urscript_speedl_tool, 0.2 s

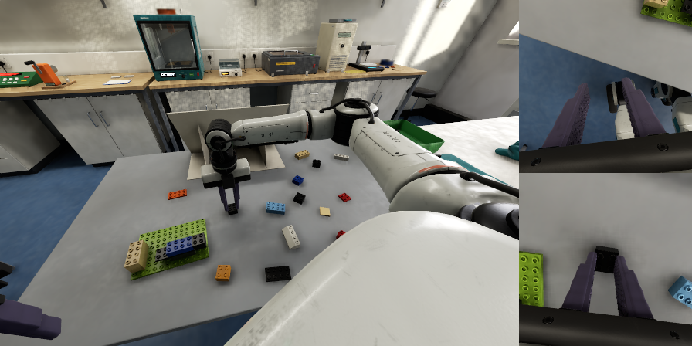R -93 459 363, 0 100 0, 96 0 29, 25. L -330 339 24, 0 100 0, 78 0 63, 45. Base. Head -39 41. Camera 491, 0 66 75, 100 0 0

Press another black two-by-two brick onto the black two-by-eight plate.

speedl(in_tool([0.000, 0.002, 0.002, 0.00, 0.00, -0.01]), a=5) # right
rq_move(255) # right
speedl(in_tool([0.000, 0.000, 0.000, 0.00, 0.00, 0.00]), a=5) # left
rq_move(166) # left
set_base([0.000, 0.000, 0.00])
set_head([0.00, 0.00])
